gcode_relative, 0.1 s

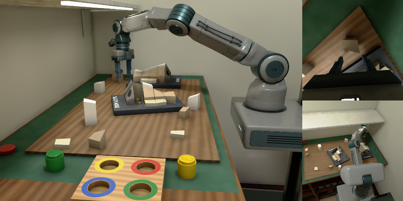R 680 -205 52, -1 1 -100, -54 -84 0, 60. Base. Camera 372 1103 334, 13 -95 -30, -99 -13 0

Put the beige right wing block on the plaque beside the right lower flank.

G4 P0
